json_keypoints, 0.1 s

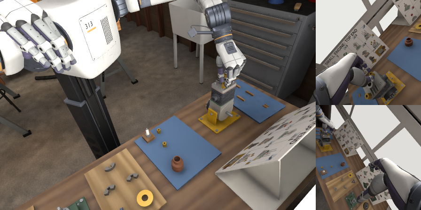R 293 -344 494, 0 0 -100, 100 0 0, 96, tips 15 -12 123, 21 106 124, 4 106 125, -13 107 122, -28 104 102. L 592 42 224, 0 0 -100, -69 72 0, 5, tips 16 -32 125, 16 -59 125, 7 -45 63, -10 -43 55, -22 -42 51. Base. Camera 659 -577 668, -37 65 -67, 91 41 -10
{"right": {"points": [293.0, -344.3, 614.4, 235.1, -344.3, 494.3, 351.1, -344.4, 494.4], "thumb": [14.9, -12.0, 123.1], "index": [21.1, 105.6, 124.2], "middle": [4.0, 106.3, 125.3], "ring": [-12.5, 106.7, 121.6], "little": [-28.1, 104.4, 102.2]}, "left": {"points": [592.7, 41.8, 343.8, 583.5, 50.6, 223.8, 600.9, 32.5, 223.8], "thumb": [16.4, -32.0, 124.9], "index": [15.7, -59.1, 125.5], "middle": [6.8, -45.0, 62.6], "ring": [-10.1, -43.2, 55.5], "little": [-22.0, -41.9, 50.6]}, "base": [0.0, 0.0, 0.000]}

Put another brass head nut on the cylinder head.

{"right": {"points": [292.1, -344.3, 614.5, 234.3, -344.3, 494.4, 350.3, -344.4, 494.6]}, "left": {"points": [592.3, 41.3, 347.8, 578.4, 47.5, 227.8, 605.5, 34.9, 227.7], "thumb": [16.5, -29.2, 124.9], "index": [14.7, -62.9, 125.4], "middle": [6.7, -45.0, 62.6], "ring": [-10.2, -43.5, 55.3], "little": [-21.4, -41.5, 50.9]}}
